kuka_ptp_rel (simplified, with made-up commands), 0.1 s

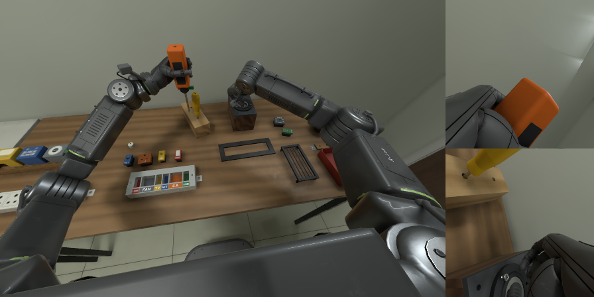R joints 74 34 -70 87 45 -71 16, 655 -158 127, 18 -32 -93, 87 48 0, 10, tips 14 24 90, 15 55 92, 5 37 62, -8 34 55, -18 33 50. L joints 54 31 -42 89 125 -28 22, 594 13 318, -20 -98 6, -96 18 -21, 26, tips 20 -3 104, 17 -44 99, 4 -38 92, -9 -37 91, -24 -43 90. Torso joints 660. Base. Camera 128 -11 522, 59 -9 -80, -15 -99 0

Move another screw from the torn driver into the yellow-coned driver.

R: PTP_REL {A1 -0.46, A2 -0.07, A3 -0.17, A4 -0.20, A5 -0.41, A6 0.49, A7 0.14}
R: GRIP(9.7)
L: GRIP(10.3)
